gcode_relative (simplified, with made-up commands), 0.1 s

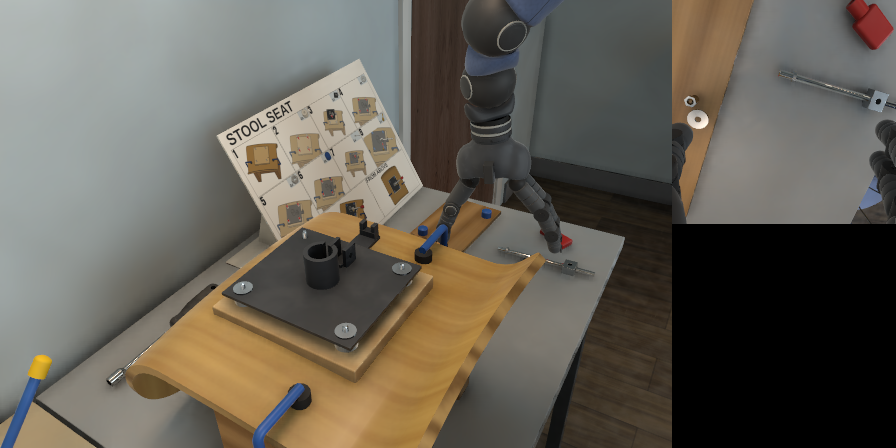R 145 -803 72, -10 8 -99, -79 60 13, 152, tips 0 -92 176, 15 90 178, -15 91 178. Base. Camera 601 -107 625, -21 -81 -54, -95 29 -7

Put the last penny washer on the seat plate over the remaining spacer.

G91 G1 X5.4 Y-4.1 Z-0.9 A0.0 B0.0 C0.0 S141.7
M100 (thumb) 0.0 6.0 0.0
M100 (index) 0.0 -6.6 0.1
M100 (middle) 0.0 -6.4 -0.1
